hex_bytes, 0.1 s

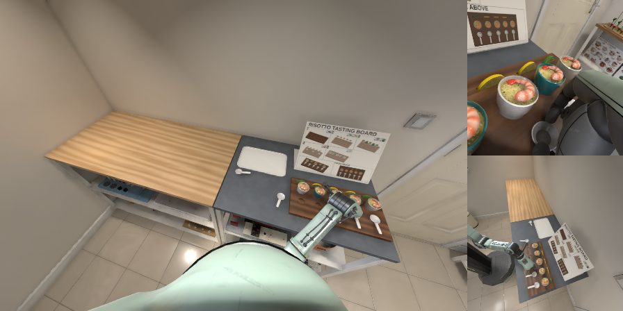R 520 760 335, 1 98 20, 100 -3 8, 19, tips 23 30 129, 23 81 131, 8 54 76, -13 52 67. Base. Camera 787, 0 73 68, 100 0 0

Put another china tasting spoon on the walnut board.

800800804800800800F808007ED8057F8821803800800800800800800800800800
